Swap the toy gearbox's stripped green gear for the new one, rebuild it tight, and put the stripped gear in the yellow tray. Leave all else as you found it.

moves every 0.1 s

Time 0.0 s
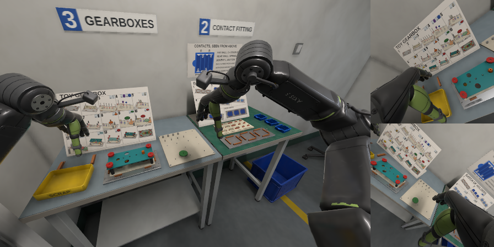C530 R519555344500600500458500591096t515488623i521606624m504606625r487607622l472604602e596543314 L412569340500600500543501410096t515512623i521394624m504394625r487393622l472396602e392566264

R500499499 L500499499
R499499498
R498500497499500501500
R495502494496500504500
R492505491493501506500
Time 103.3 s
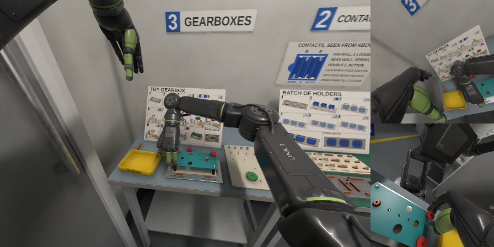C530 R487595347499600501493501400017t515531624i523562625m507563625r490543556l478542551e548547333 L464514348500600500509500400096t515512623i521394624m504394625r487393622l472396602e436510269

R499498498498480499500
hold
hold
R500499499500500499500
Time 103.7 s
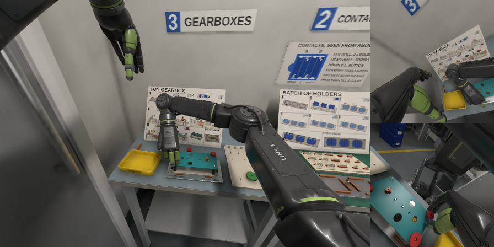C530 R487595346499600500510500401017t515531624i523563625m507564625r490543556l478542551e544548333 L465514347500600500509500400096t515512623i521394624m504394625r487393622l472396602e436510269

hold
R499499498
R499496498
R500490499t502515495i499492497m499492497
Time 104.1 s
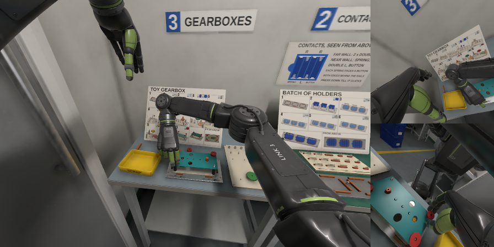C530 R487595346500600500511500401017t515531624i523563625m507564625r490543556l478542551e543548333 L464514347500600500509500400096t515512623i521394624m504394625r487393622l472396602e436510269

R499487500500505500500e500493499
R499488501501512500500e506492499
R499491505501519500500e509496500
R499493510500523500500e509499500
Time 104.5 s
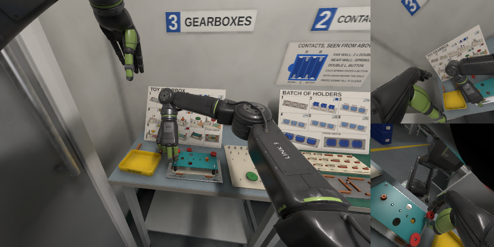C530 R487590347500600500499500400017t515531624i524562625m506563625r490543556l478542551e546545332 L465515347500600500509500400096t515512623i521394624m504394625r487393622l472396602e436510269

R498494513501528500500t501510497i499495498m500495498e513500500
R497496513501536500500e522499499
R497497513501542500500t502511497e529498498
R497498515501545500500t502512496m500494498e532497496
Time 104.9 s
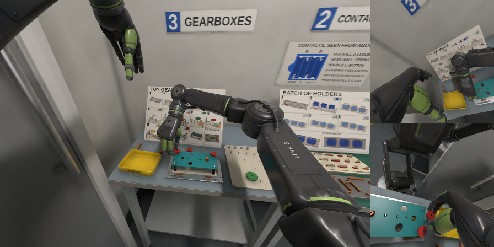C530 R486588354500600500445500416017t516531624i523563624m506563625r490543556l478542551e554544332 L465515347500600500509500400096t515512623i521394624m504394625r487393622l472396602e436510269

R497499518501546500500t502514496i499493498m500493498e532497494
R496499520501547500500t501516495i499492498e529495493
R496500521502547500500m500492497e526491492
R496500522502547499500
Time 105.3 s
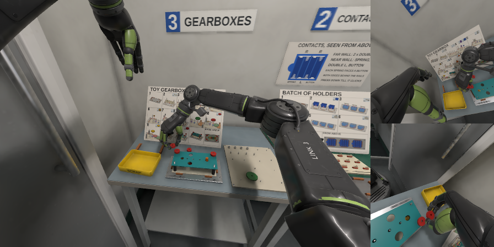C530 R485588362500600499407500463017t516531624i524563625m506563625r490543556l478542551e566541329 L464515347500600500509500400096t515512623i521394624m504394625r487393622l472396602e435510269

R496501521502547499500
R497502520502547500500e508480492
R498503518502546500500e501474491
R498504515502544499500e492471492
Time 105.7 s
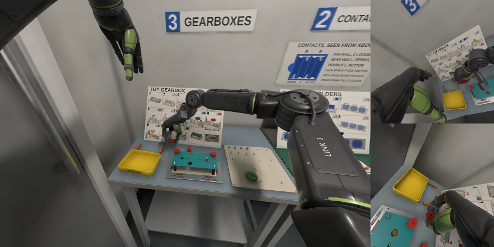C530 R483589373500600499408500540017t516531624i524563625m506563625r490543556l478542551e570533326 L464514348500600500509500400096t515512623i521394624m504394625r487393622l472396602e435510269

R498505513502542499500e482469492
R498507512503541499500e476474494
R499510511503541499500e476489500
R499513509502542499500e477506508
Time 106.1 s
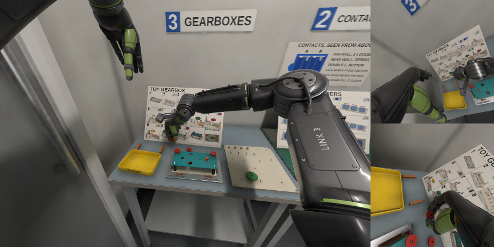C530 R483592378500600499442500581017t516531624i524563625m506563625r490543556l478542551e562524324 L464514348500600500509500400096t515512623i521394624m504394625r487393622l472396602e436510269

R499516506502541499500e477518513
R499518503502532499500e480521512
R499519500502520499500e486519509
R499519498501509499500e492517507
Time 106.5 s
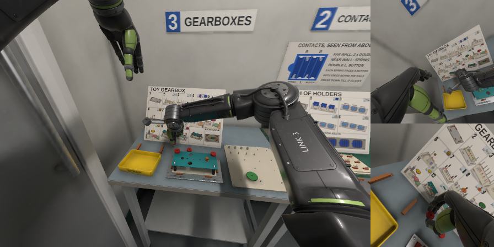C530 R482601380499600500493500600017t516531624i524563625m506563625r490543556l478542551e554531328 L464515348500600500510500400096t515512623i521394624m504394625r487393622l472396602e436510269

R500518498e495513505
R500514499
R500509499
R500504499
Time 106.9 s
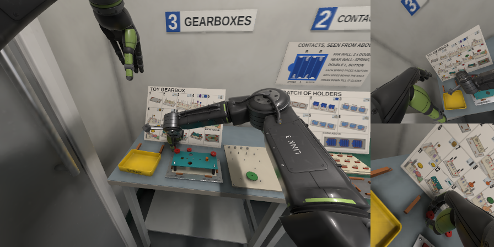C530 R482607380500600500495500600017t516531624i524563625m506563625r490543556l478542551e553535330 L464514348500600500509500400096t515512623i521394624m504394625r487393622l472396602e436510269

hold
hold
hold
Rt500508498i499496499m500496499
Rt500501500i500499500m500499500
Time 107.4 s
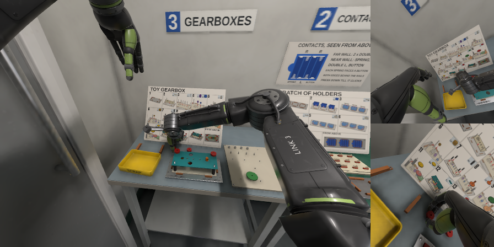C530 R482608380500600500495500600018t516531624i524563625m506564625r490543556l478542551e553536330 L464514348500600500509500400096t515512623i521394624m504394625r487393622l472396602e436510269

Rt500498500i500502500m500502500
Rt500496500i500504500m500504500
Rt500495500i500506500m500507500r500499502l500499501
Rt500495500i500506500
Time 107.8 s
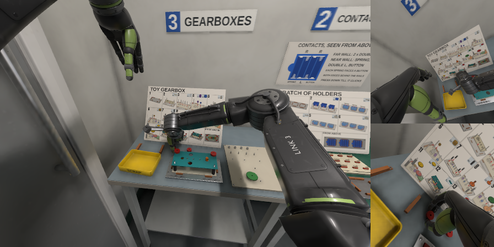C530 R482608380500600500495500600028t516526624i524568625m506569625r490542557l478541552e553536330 L464514348500600500509500400096t515512623i521394624m504394625r487393622l472396602e436510269

Rm500503500r500498506l500498505
Rt499498500r500499504l500499504
hold
R499498499r500500502l501500502
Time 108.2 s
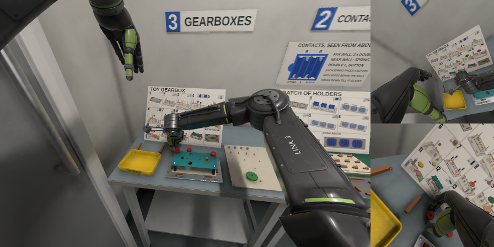C530 R482608380500600500495500600033t515523624i524571625m506571625r490541562l478540556e553536330 L464514348500600500509500400096t515512623i521394624m504394625r487393622l472396602e436510269

R499494499
R499486499r500500502
R500479499500502500500r500500502l500500502
R500475499500504500500r500500502
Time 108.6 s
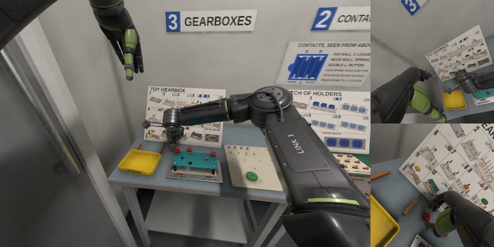C530 R482602380500600500497500600033t515523624i524571625m506571625r490541564l479539558e553534329 L464514348500600500509500400096t515512623i521394624m504394625r487393622l472396602e436510269

R500475498501510500500
R500476497501521500500r500499501e481486496
R500477495501532499500e471485495
R501477492501540499500e465489495
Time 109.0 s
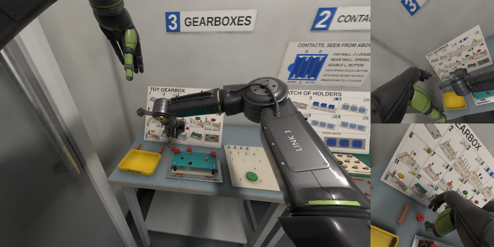C530 R483592379500600500533500594033t515523624i524571625m506571625r490540566l478539559e547528327 L464514347500600500509500400096t515512623i521394624m504394625r487393622l472396602e436510269

R503480486501544499500e465493495
R506484480501545499500e468496495
R507489476501545499500e471501496
R508495474501544499500e477504497
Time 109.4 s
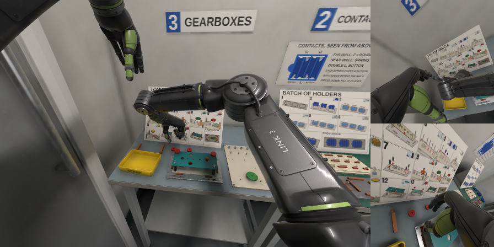C530 R486587371499600500585500553033t515523624i524571625m506571625r490540566l478539559e534526325 L465515348500600500509500400096t515512623i521394624m504394625r487393622l472396602e436510269

R507500475501540499500e482507499
R505501481500534499500e486509500
R504503486500527500500e490509501
R503505489500521500500
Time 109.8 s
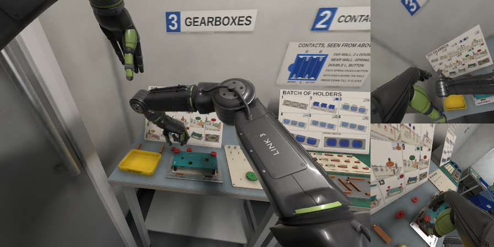C530 R488588364499600500600500508033t515523624i524571625m506571625r490540566l478539559e528528325 L465514348500600500509500400096t515512623i521394624m504394625r487393622l472396602e436509269

R503507491500516500500
R501507494500513500500
R501508496500509500500
R500509497
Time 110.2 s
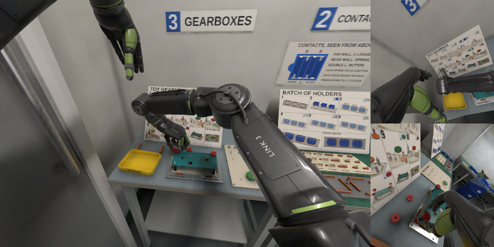C530 R489592362500600500600500491033t515523624i524571625m506571625r490540566l478539559e527531326 L465514348500600500509500400096t515512623i521394624m504394625r487393622l472396602e436509269

R500508499
R500508499
R500506499
hold
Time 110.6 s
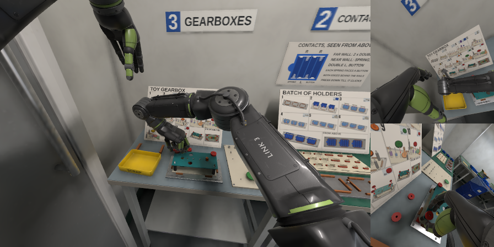C530 R489596362500600500600500491033t515523624i524571625m506571625r490540566l478539559e527533327 L465514348500600500509500400096t515512623i521394624m504394625r487393622l472396602e436509269

hold
hold
Rt500509500i500490500m500495500
R500499500
R500499500500499500500t500504500i500496500m500495500
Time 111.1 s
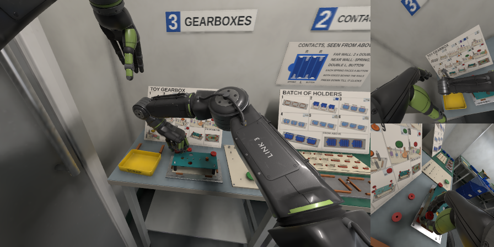C530 R489595362499600500600501491022t515529624i524564625m506567625r490540566l478539559e527534327 L465514348500600500509500400096t515512623i521394624m504394625r487393622l472396602e436509269

R500499499500497499500t500498500m500495500
R500499499500494499500t501504499i499497499m500498499
R500499499500490500500t502513496i499492498m500495497r500501498l501500498
R500499499500479501500t502514496r500500497
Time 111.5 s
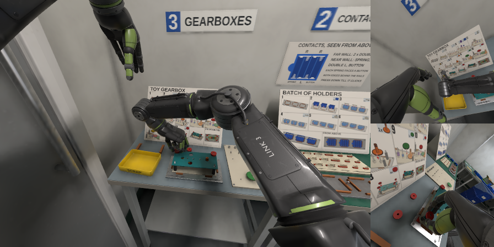C530 R489596362500600500600500505018t515530624i524562625m506564624r490540565l479539558e528533327 L465514348500600500509500400096t515512623i521394624m504394625r487393622l472396602e436509269

R500499498499468500500t501514496i499493498m500494498r500500497l501500497e515487499
R501499498499458500500t500514496i498492498m500494498r500500497
R501499499499452500500r500500497l500500498e531484498
R501500499499450500500t500516495i499491497r500500497l500500498
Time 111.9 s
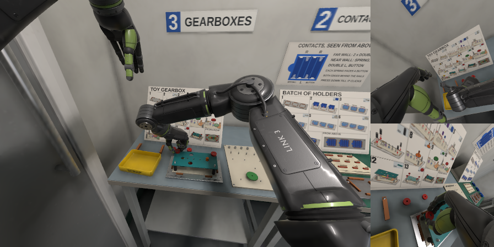C530 R489596362500600500576500565017t516530624i523562625m506563624r490540561l479540555e538527326 L464514348500600500509500400096t515512623i521394624m504394625r487393622l472396602e436510269

R501500499499450500500t500519494i499490497m500493497r500500497l500501498
R501500499498449501500t500521493i499489497l500501498e545497498
R501501499498449501500t500522492m500492497r500501498l500501498
R501502498499449500500i498489496r500501498l500501498
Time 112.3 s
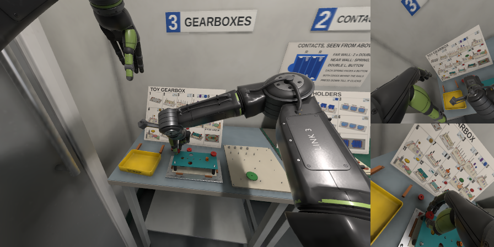C530 R489595362500600500509500600016t515531624i524562625m507563624r490541558l479541552e557525326 L464514348500600500509500400096t515512623i521394624m504394625r487393622l472396602e436510269

R500502498498450500500e547513495
R500502499498451501500
R500503498498453501500r499501499l500501499e537516494
R500503498498457500500
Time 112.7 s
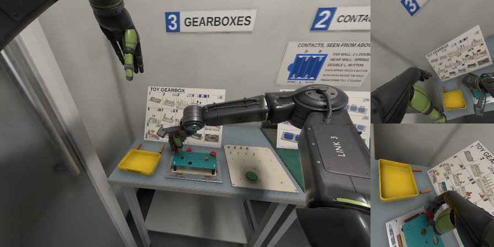C530 R489595362500600501441500580016t514531623i524561625m507563624r490541557l478542551e575531323 L464514348500600500509500400096t515512623i521394624m504394625r487393622l472396602e436510269

R500503498498461500500
R500503498498463501500t503521493r500502499
R500503499498462501500e508529505
R499503499498462500500e500538510
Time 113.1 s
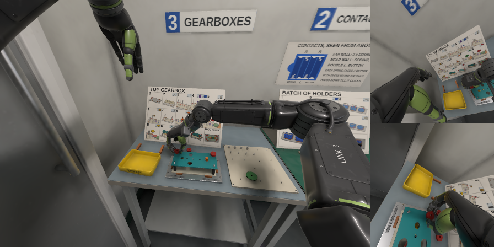C530 R489595362500600502407499536016t514531624i524561625m507563624r490543556l478542551e581539323 L464514348500600500510500400096t515512623i521394624m504394625r487393622l472396602e435510269

R499502499497460500500e492540512
R500502499497456500500e483536513
R500502499497452500500
R499501499498450500500
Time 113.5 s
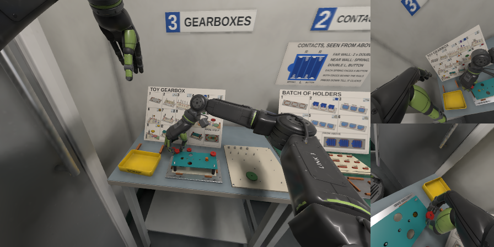C530 R489595362500600501405500470016t515531624i524561625m507562624r490543556l478542551e574553329 L464515348500600500509500400096t515512623i521394624m504394625r487393622l472396602e435510269

R499501499498448500500
R499501499497448500500e445499511
R499500499497455500500t501522492m499493498
R499499499498474500500
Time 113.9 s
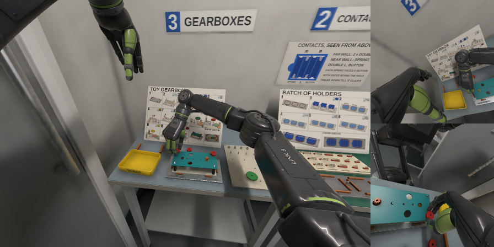C530 R489595362499600501441500419016t516531624i524562625m506562624r490543556l478542551e554554333 L464514348500600500509500400096t515512623i521394624m504394625r487393622l472396602e436510269

hold
hold
hold
R499500498500507499500t500514496i498492498m500495499
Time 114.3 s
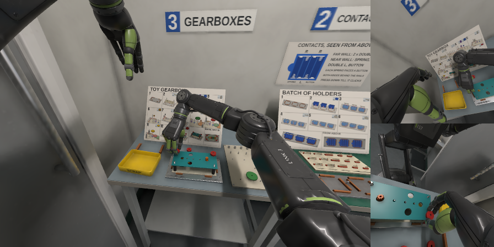C530 R489595362499600500447500415016t516531624i524562625m506562625r490543556l478542551e551554333 L464514348500600500509500400096t515512623i521394624m504394625r487393622l472396602e436510269

R499500498500516499500t500503499i500498499m500499499
R499501498501532499500t500499500i500502500m500501500e534499496
R499502498501547499500t500497500i500504500m500504500
R499501498501553500500t500497500i500505500m500505500e551494487
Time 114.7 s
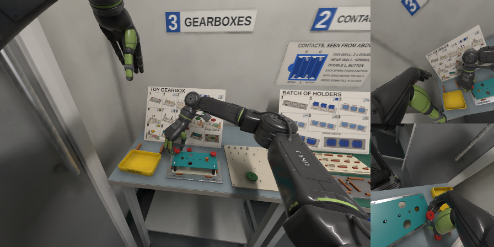C530 R489596362501600500411501455022t515527624i524564625m506565625r490543556l478542551e564553331 L464514348500600500509500400096t515512623i521394624m504394625r487393622l472396602e436510269

R499499498501553500500
R499499498501549500500t501498500e533484486
R499498498501544501500t500499500i500503501r500499502l500499501
R500498498501541501500t500499500r500500503l500500502
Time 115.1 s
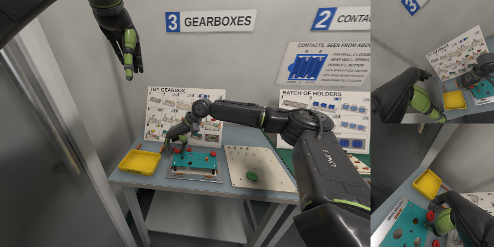C530 R489595362500600500403500523028t516526624i524568625m506568624r490543557l478542551e579547326 L464514348500600500509500400096t515512623i521394624m504394625r487393622l472396602e435510269

R500498499501541500500m500501500r500500504l501498505
R500498500501541500500t499499500i499500500m500501501r500499503l500499503
R499498500501541500500r500496505l501498505e492479499
R499498500501541499500r500497504
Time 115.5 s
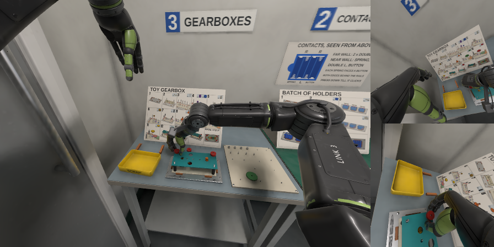C530 R489595362500600500433500574029t515525624i524569625m506569625r490540562l478540557e580540324 L464515348500600500509500400096t515512623i521394624m504394625r487393622l472396602e435510269

R499497500502542499500r500498503l501499503
R500498500502547500500r500500502l500500502e469484506
R500498500502552500500
R500497499502555499500r500501501l500500501
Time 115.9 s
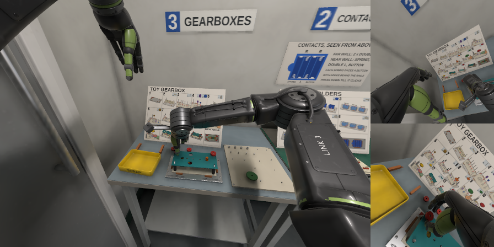C530 R489595362499600500498500600029t515525624i523569625m506569625r490540565l478539559e567533326 L464514348500600500509500400096t515512623i521394624m504394625r487393622l472396602e436510269

R500497499501556499500r500501501e447490507
R499498499501556499500
R499498499501555499500r500500501
R499499497500555499500e451500499
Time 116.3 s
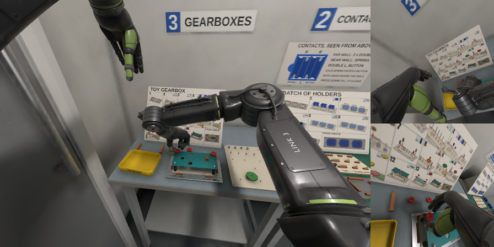C530 R489595362499600501565500576030t515524624i523569625m506569625r490540566l479539559e546532329 L464515348500600500509500400096t515512623i521394624m504394625r487393622l472396602e436510269

R500499497500555499500e452496494
R499499498501555499500e457502494
R498499498501553499500
R498499498501535499500
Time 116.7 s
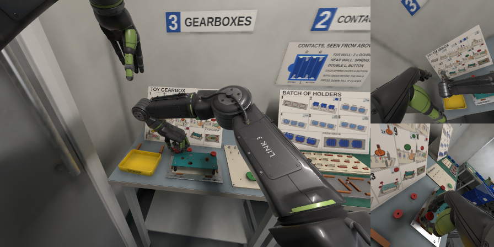C530 R489596362500600500600500496030t515524624i523569625m506569625r490540566l479539559e529533327 L465514348500600500509500400096t515512623i521394624m504394625r487393622l472396602e436510269

R500500498500514500500
hold
hold
Rt500503500i500496500m501496500
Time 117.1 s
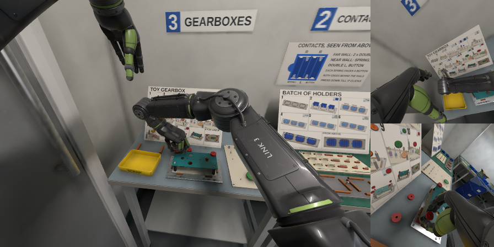C530 R489596362500600500600500491029t515524624i523569625m506569625r490540566l479539559e527535327 L465514347500600500509500400096t515512623i521394624m504394625r487393622l472396602e436510269

R499499499500499500500t500504500i500495500m501495500
R500499499500498500500i500495500m500495500
R500499499500497500500t500503501i500496500m500496500
R500499499500494500500t500503501i500497500m500499500
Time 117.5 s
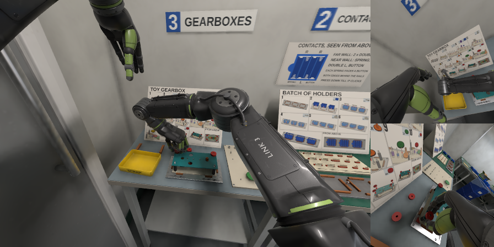C530 R489596362500600500600500494021t515528625i524563626m506564626r490540566l479539559e528534327 L465514348500600500509500400096t515512623i521394624m504394625r487393622l472396602e436510269

R500499499500490500500t500499500i500499500m500499500e502493498
R500499499500479500500t500506498i500496499m500496498r500500499
R500499499500468500500t501512496i499494498m499493497r500500497l501500497
R500500499499458500500t500508498i499496499m500496499
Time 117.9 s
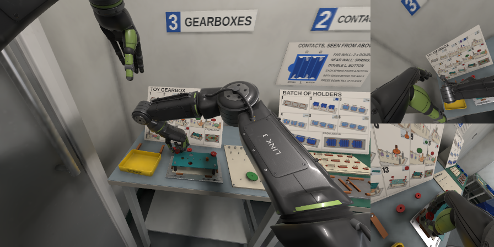C530 R489596362500600500595500532018t516529624i524562625m506563625r490540564l479539558e532530327 L465515348500600500509500400096t515512623i521394624m504394625r487393622l472396602e436510269

R501500499499452500500t500509498i499496499m500495499r500500497
R501499498499450501500t499511497i499495498m500495498r500500497l501500498e537487498
R501500498499449501500t499513496m500494497r500500497l500500498
R501501498499449500500t499515495i499494498m500493497r500500497l500500498
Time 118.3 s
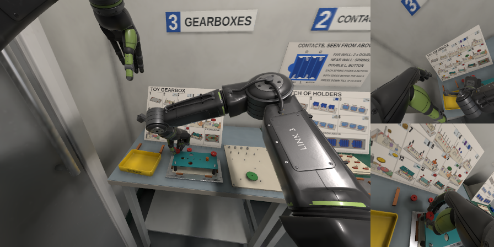C530 R489595362500600500546500589018t517529624i523562625m506562625r490540561l479539555e547525326 L465514348500600500509500400096t515512623i521394624m504394625r487393622l472396602e436510269

R501501499498449500500t499517495i499493498r500500497l500500498e547502497
R501501499498449500500i499492498m499492497l500501498
R501502498498450500500r500501498l500501498
R501502498498451501500l500501498e543516494
